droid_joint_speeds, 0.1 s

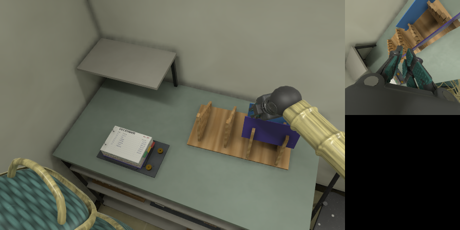R joints 126 62 60 115 -80 -56 106, 742 -259 365, 40 31 -86, -71 -48 -51, 12. Torso joints 710. Base. Camera 91 -293 1213, 51 31 -80, 39 -92 -11

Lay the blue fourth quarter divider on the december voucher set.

[-0.08, -0.67, -0.07, -0.51, -0.20, -0.61, 0.61, 0.89, -0.004, 0.000, 0.000, 0.00]
